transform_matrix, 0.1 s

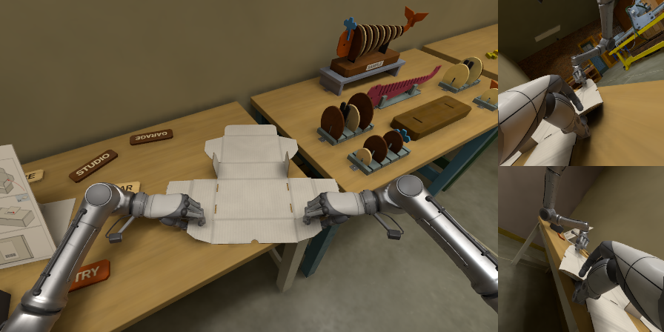R 484 -173 23, 2 57 -82, 2 82 57, 2, tips 17 37 122, 19 64 124, 7 47 80, -11 44 71. L 481 139 23, 2 -56 -83, -3 83 -56, 3, tips 17 -36 122, 19 -64 124, 7 -47 80, -11 -44 71. Base. Head 0 47. Camera 134 -1 636, 68 0 -73, -1 -100 0
right matrix: -1.000 0.021 0.015 0.484 0.026 0.823 0.568 -0.173 -0.001 0.568 -0.823 0.023; gripper: 0.002; thumb: 0.017 0.037 0.122; index: 0.019 0.064 0.124; middle: 0.007 0.047 0.080; ring: -0.011 0.044 0.071
left matrix: -0.999 -0.031 0.025 0.481 -0.039 0.825 -0.563 0.139 -0.003 -0.564 -0.826 0.023; gripper: 0.003; thumb: 0.017 -0.036 0.122; index: 0.019 -0.064 0.124; middle: 0.007 -0.047 0.080; ring: -0.011 -0.044 0.071
base: 0.000 0.000 0.000
head: -0.006 0.818

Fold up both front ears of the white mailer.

right matrix: -1.000 0.022 0.015 0.484 0.026 0.786 0.617 -0.170 0.002 0.617 -0.787 0.027; gripper: 0.000; thumb: 0.018 0.042 0.122; index: 0.019 0.059 0.124; middle: 0.006 0.047 0.081
left matrix: -0.999 -0.032 0.023 0.481 -0.039 0.790 -0.612 0.136 0.001 -0.613 -0.790 0.027; gripper: 0.000; thumb: 0.018 -0.041 0.122; index: 0.019 -0.059 0.124; middle: 0.006 -0.047 0.080
head: -0.003 0.819
